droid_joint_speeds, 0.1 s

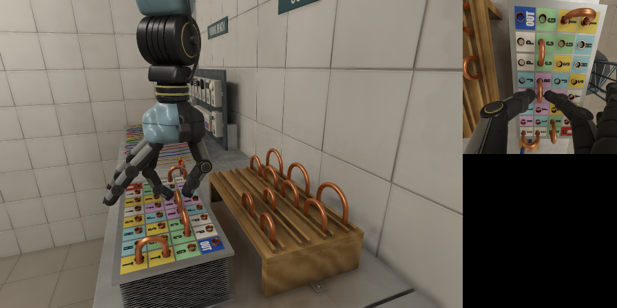R joints 21 67 7 112 -65 8 -133, 564 -136 145, -4 0 -100, -100 1 4, 16, tips 0 -21 176, 30 122 159, 0 19 178, -30 121 159. Torso joints 932. Camera 512 -628 382, 31 89 -32, 94 -33 -2

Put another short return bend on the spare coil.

[0.02, -0.01, 0.02, 0.01, 0.00, 0.02, -0.01, 0.89, 0.000, 0.000, 0.000, 0.000, 0.000, 0.000, 0.000, 0.000, 0.000, 0.000, 0.000, 0.000, 0.000]
